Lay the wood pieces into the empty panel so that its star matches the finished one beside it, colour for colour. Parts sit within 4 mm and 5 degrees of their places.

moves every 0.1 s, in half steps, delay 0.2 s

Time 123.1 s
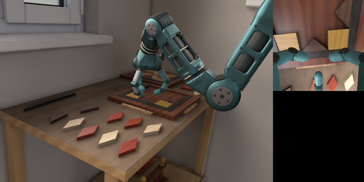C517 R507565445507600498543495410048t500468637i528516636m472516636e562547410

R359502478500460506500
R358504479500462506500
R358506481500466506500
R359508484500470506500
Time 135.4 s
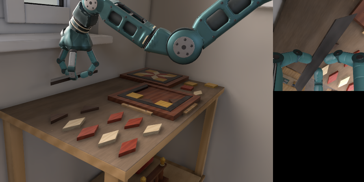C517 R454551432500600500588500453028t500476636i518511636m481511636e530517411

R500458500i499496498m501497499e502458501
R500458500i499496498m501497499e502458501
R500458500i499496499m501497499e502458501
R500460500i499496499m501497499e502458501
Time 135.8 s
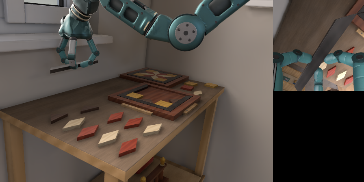C517 R454543432500600500588500453028t500476636i518511636m481511636e530509411

R500458500i499496499m501497499e502458501
R502458501i499496499m501497499e502460501
R502458501i499496498m501497499e502460501
R500460500i499496498m501497499e502460501
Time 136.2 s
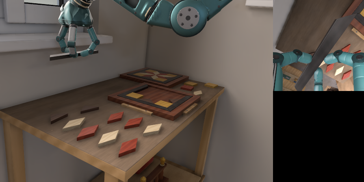C517 R454534432500600500588500453028t500476636i518511636m481511636e530500411

R500468500i499496498m501497499e502460499
R500480500i499496499m501497499e504470499
Ri499496499m501497499
Ri499496499m501497499
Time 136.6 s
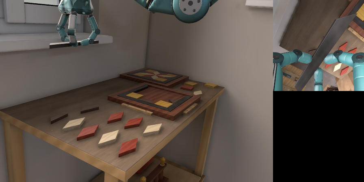C517 R454527432500600500588500453028t500476636i518511636m481511636e530492411

Ri499496498m501497499
Ri499496498m501497499
Ri499496498m501497499
R505498504500508500500i499496499m501497499
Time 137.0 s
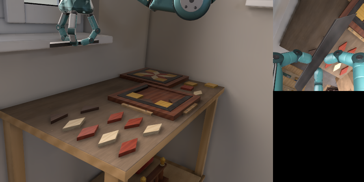C517 R454526432500600500588500453028t500476636i518511636m481511636e530490411

R518498511500526500500i499496499m501497499
R534498520502550501500i499496499m501497499
R545498530502570501500t500504497i499496498m501497499
R553498534502582507500i499496498m501497499
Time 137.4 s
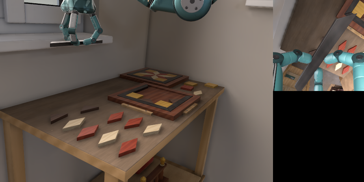C517 R456526434500600500582500442028t500476636i518511636m481511636e531490411

R556500537503586518500i499496498m501497499
R555502533506582531500t500504498i499496498m501497499
R552502530508574544500i499496499m501497499
R548502527508570552500i499496499m501497499
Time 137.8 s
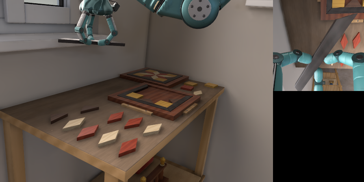C517 R466526441492600503536506407028t500476636i518511636m481511636e536494410

R547504526504566557500i499496499m501497499
R547506526500566558500i499496499m501497499
R548508529496566557500i499496499m501496499
R548508529490566557500i499496499m501496499
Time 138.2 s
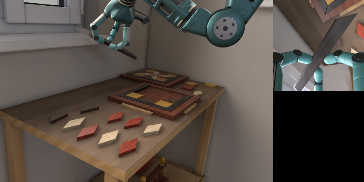C517 R476527447460590518484513402028t500476636i518511636m481511636e552504407

R549508531482568555500i499496498m501497498
R553510534475568551500i499496498m501497498
R553510534468568547500i499496498m501497498
R554510537462568543500i499496498m501497499
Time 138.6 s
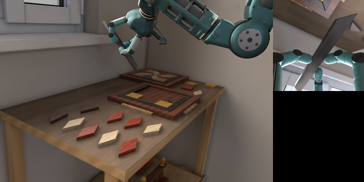C517 R485528454440572535439488421028t500476636i518511636m481511636e567509405

R554512537459568540500i499496498m501497499
R554514537460568538500i499496498m501497499
R554516537458568538500i499496498m501497499
R554516537457568540500i499496499m501497499
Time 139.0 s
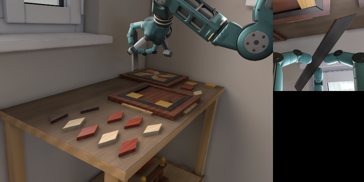C517 R496530461439565546421450465028t500476636i518511636m481511636e573510405

R554518537459568540500i499496499m501497499
R554520537461566541500i499496499m501497499
R554524537462566543500i499496498m501497499
R554526537464568546500i499496498m501497499
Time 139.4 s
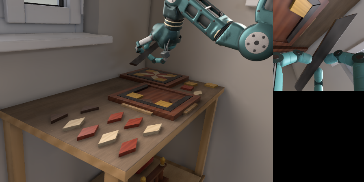C517 R508534469446563555435427521028t500476636i518511636m481511636e576511406

R554530535464568546500i499496498m501497499
R554536535464566544500i499496499m501496499
R552540536463568541500i499496499m501496499
R550546535458568536500i499496499m501496499
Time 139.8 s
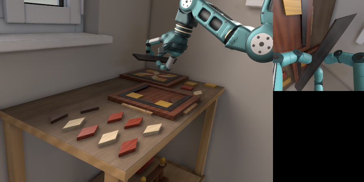C517 R519540477454563563480424562028t500476636i518511636m481511636e582511405

R546548534452564523500i499496499m501497499
R539550532443558508500i499496499m501497499
R529552529434552491500i499496499m501497499
R524556526431544480500i499496499m501497499
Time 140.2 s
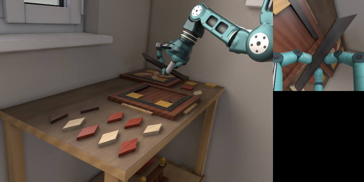C517 R530550484470575559529448581028t500476636i518511636m481511636e583511406

R517558522436534475500i499496499m501496499
R514562517445528476500i499496499m501496499
R510558509458518479500i499496499m501496499
R507548504473510486500i499496498m501496498
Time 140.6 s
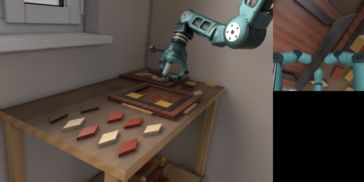C517 R535562488495597524550482585028t500476636i518511636m481511636e574507426

R502530499488504492500i499496498m501496498
Ri499496498m501496499
Ri499496499m501497499
Ri499496499m501497499
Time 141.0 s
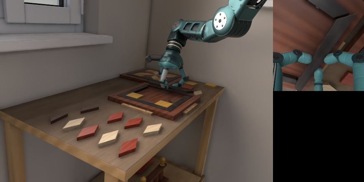C517 R536571489505600507555491583027t500476636i518511636m482511636e569500440

Ri499496499m501496499
R500502500502498501500i499496499m501496499
R500506500506498500500t500504499i499496498m501496499
R502508501i499496498m501497499
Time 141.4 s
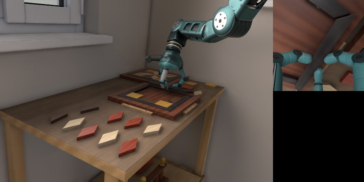C517 R536571489505600508554491583027t500476636i518511636m482511636e569500439

R502510501i499496498m501497498
R500508500i499496498m501497498
R500506500i499496499m501497499
Ri499496499m501497499
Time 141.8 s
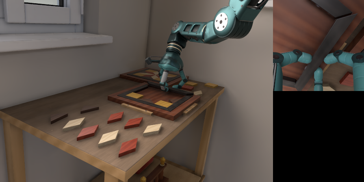C517 R536573489505599510554489584028t500476636i518511636m482511636e569501438

Ri499496499m501497499
R499500498t500504498i499496499m501497499
Ri499496498m501497499
R499502498i499496498m501497499
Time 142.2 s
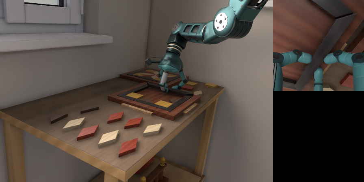C517 R536573489505599510554489584028t500476636i518511636m481511636e569501438

Ri499496498m501497499
Ri500497499m501497499
Ri500497499m501497499
Ri499497499m500497499
Ri499496499m500497499
Ri499496499m500497499
Ri499496499m501497499
R498500499501500498500i500497499m501497499
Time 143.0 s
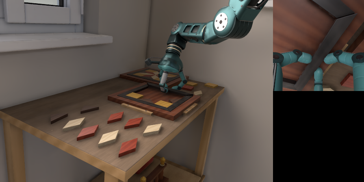C517 R536573489505599510554489584028t500476636i518511636m481511636e569501438

Ri500497498m501497499
Ri500497498m501497499
Ri499496499m500497499
Ri499496499m500497499
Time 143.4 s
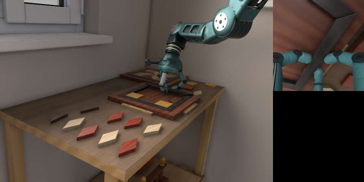C517 R536573488506599511554488584028t500476636i518511636m482511636e569501438

Ri499497499m500497499
Rt500501499i500499499m500499499
Rt500499500i501500500m499500500
Rt500499500i501501500m499501500
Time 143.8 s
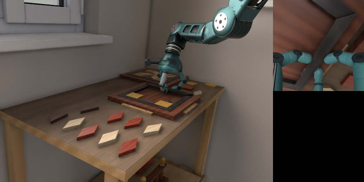C517 R536573488506599511554488584028t500476636i518511636m481511636e569501438

Rt500498500i502501500m498501500
Rt500498500i503502500m497502500
Rt500495500i505503500m495503500
Rt500497499
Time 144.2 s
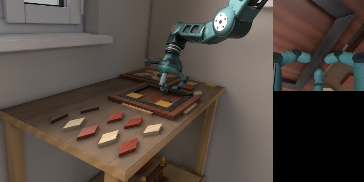C517 R536573488506599511554488584031t500474637i519511636m480511636e569501438

Rt500498500
hold
hold
R503500503t500501500
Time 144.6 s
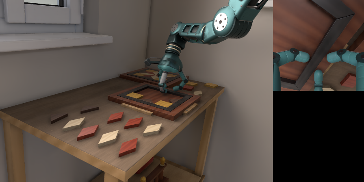C517 R536573488506599511554488584041t500470636i524514636m476514636e569501438

R505500506
R504500507
R503500505
hold
R501498502
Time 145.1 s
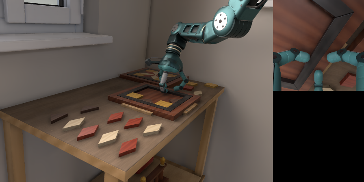C517 R537573489506599511554488584040t500471636i524514636m475514636e569500439

R500496500
R499492498
hold
hold
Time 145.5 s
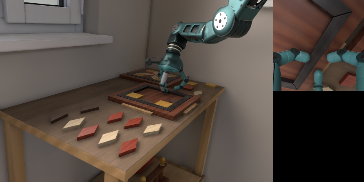C517 R537573490506599511554488584040t500471636i524514636m475514636e569500439

hold
R500494500t500496500i504502500m497502500
R500488500500502500500
R503480503499506502500t500497500
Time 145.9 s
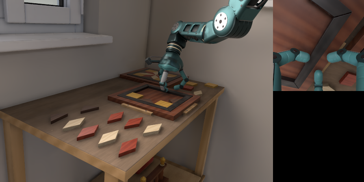C517 R537572489506599511554488584040t500471636i524514636m475514636e569500439

R510476509499514502500
R531476530499540504500
R552480549500566508500
R566486561499582510500
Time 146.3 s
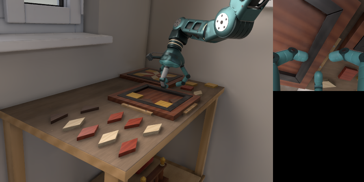C517 R538568491505599510560489579048t500468636i528516636m473516636e570501438

R570490566499588510500
R570494568500590508500
R570498566500590508500
R570502566498590508500
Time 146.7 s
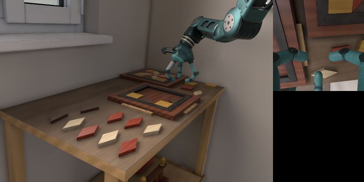C517 R551565503503600506594495532048t500468636i528516636m472516636e577501441

R572504569498590506500
R574508569497588503500
R569514564497584503500
R552518551499564502500
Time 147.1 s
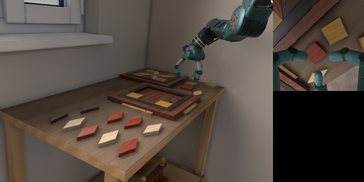C517 R566566517501600502595499469048t500468636i528516636m472516636e584499445

R532518532500540500500
R514512515500518500500
hold
hold
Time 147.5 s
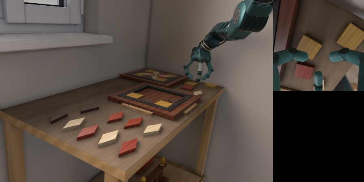C517 R576569527500600500575500434048t500468636i528516636m472516636e587495451

hold
Rt500481509
hold
Rt500481508
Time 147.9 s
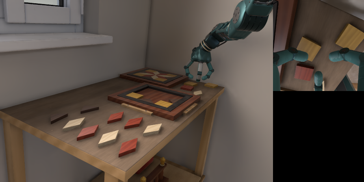C517 R576569527500600500574500433048t500468637i528516636m472516636e587495451

Rt500489504
Rt500494503
Rt500496503
Rt500495503
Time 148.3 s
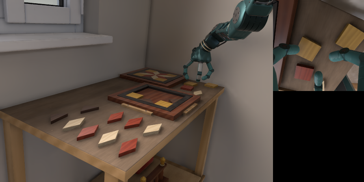C517 R576570527500600500574500433063t500445648i528516636m472516636e587495451

Rt500494503
Rt500493503
Rt500493502
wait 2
R501506498
R501512498
R501516498
R500516500
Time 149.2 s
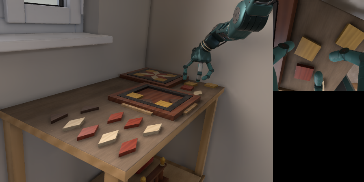C517 R576570527500600500574500433071t500433652i528516636m472516636e587495451

R500512500
R500506500
R502502499
R508500494
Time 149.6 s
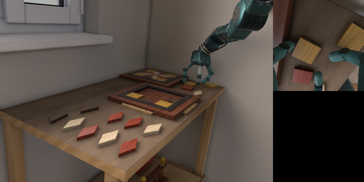C517 R576573526500600500574500433071t500433652i528516636m472516636e587494452

R512500489
R515500486
R515500486
R511500491
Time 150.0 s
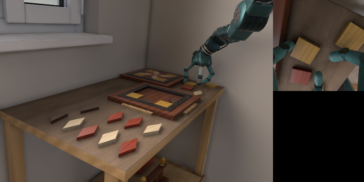C517 R577573525500600500574500433071t500433652i528516636m472516636e588495451

R505498497
R500496500
R498486501
R498478501
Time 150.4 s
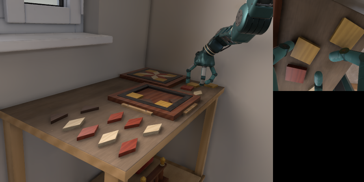C517 R579573523500600500574500433071t500433652i528516636m472516636e589497448

R498482499
hold
R500500500
hold
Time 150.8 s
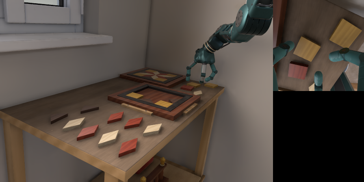C517 R579570524500600500574500433071t500433652i528516636m472516636e589497447

Rt500513500
Rt500527500
hold
Rt500521500
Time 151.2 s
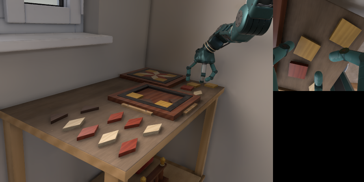C517 R579570524500600500574500433070t500435653i528516636m472516636e589497447

Rt500516500
Rt500511500
hold
Rt500503499
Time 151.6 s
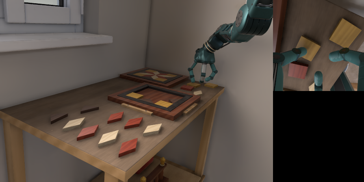C517 R579570524500600500574500433050t500465653i528516636m472516636e589497447

Rt500503498
Rt500503498
Rt500503498
Rt500503498
Rt500503498
R498498501500502500500t500505493i490494501m510494501
R490492512500516500500t500498488i495497500m505497500
R481488522500530500500t500491490i501500500m499501500
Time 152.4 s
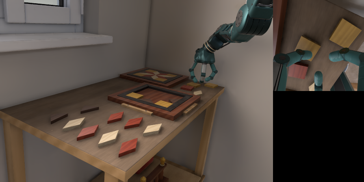C517 R579570524500600500574500433042t500476649i528516636m473516636e589497447

R478492527500536500500t500486498i509505506m490506506
R478500525500532500500i509505506m491505506
R485502514500520500500
hold
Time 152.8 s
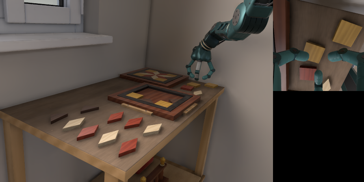C517 R575568528500600500560500420049t500467640i528516639m472516639e586496449

hold
hold
hold
R500510500501500498500t500499501
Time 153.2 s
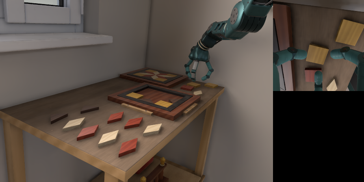C517 R574569529500600500555500416056t500464642i532518642m469518642e585495450

R502520501
R502528501
R502528501
R500522500
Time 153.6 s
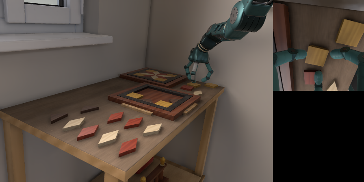C517 R574571529501600500555500416056t500463642i532518642m469518642e585495450

R500512500
R500506500
hold
hold
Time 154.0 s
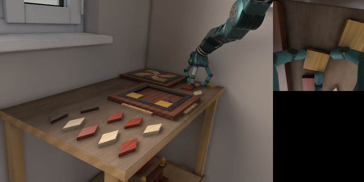C517 R574575529501600500555500416057t500463642i532518642m469518642e585494453

hold
Ri496498494
hold
Ri496498495
Rt500501500i500500501
Rt500504498i497498500m504498498
Rt500505498i496498500m506497498
hold
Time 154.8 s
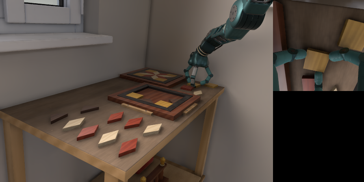C517 R575575529501600500555500416054t500463643i528516637m468518642e585493453

Rt500504497i496498497m505497497
Rt500503497m504498497
Rm503498497
Rt500502498i498499499m502499497
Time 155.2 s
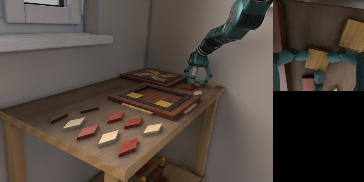C517 R574575529501600500555500416043t500468639i524514636m474515640e585493453

Rt500504496i496497499m504498495
R498496499t500502499i501501502m500500499
R498494499
R500486500t500500501
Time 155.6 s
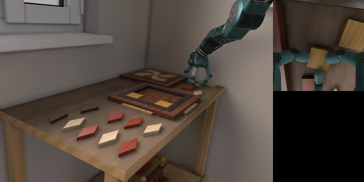C517 R575575529501600500555500416036t500472636i521512634m477513635e585493453

R500482500
hold
hold
R500500500
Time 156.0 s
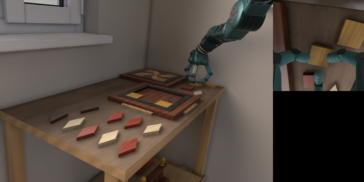C517 R574573529501600500555500416039t500472636i524514636m476514636e585495451

R500498500t500496500i503502500m497502500
R500492500t500493504i508505506m492505506
R500488500t500492506
R502482499
R506482500t500497503
